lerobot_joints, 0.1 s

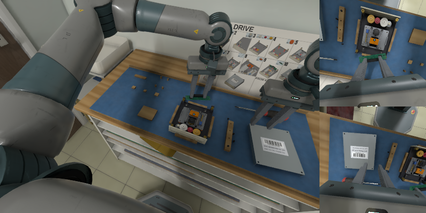R joints 110 42 -108 120 -79 79 70, 516 -196 95, 0 0 -100, -7 100 0, 42. L joints 100 22 -97 101 -81 84 -81, 577 43 88, 0 0 -100, -35 94 0, 43. Torso joints 591. Camera 127 29 511, 59 25 -77, 39 -92 0
{"right_j1.pos": 110.4, "right_j2.pos": 42.3, "right_j3.pos": -108.3, "right_j4.pos": 119.9, "right_j5.pos": -79.1, "right_j6.pos": 79.1, "right_j7.pos": 70.3, "right_grip.pos": 33, "left_j1.pos": 100.3, "left_j2.pos": 21.6, "left_j3.pos": -97.4, "left_j4.pos": 101.3, "left_j5.pos": -81.4, "left_j6.pos": 84.4, "left_j7.pos": -80.8, "left_grip.pos": 33, "t1.pos": 590.8}

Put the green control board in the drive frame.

{"right_j1.pos": 110.4, "right_j2.pos": 42.3, "right_j3.pos": -108.3, "right_j4.pos": 119.8, "right_j5.pos": -79.1, "right_j6.pos": 79.1, "right_j7.pos": 70.3, "right_grip.pos": 33, "left_j1.pos": 98.2, "left_j2.pos": 20.7, "left_j3.pos": -97.9, "left_j4.pos": 103.3, "left_j5.pos": -83.8, "left_j6.pos": 83.3, "left_j7.pos": -98.3, "left_grip.pos": 26, "t1.pos": 590.7}
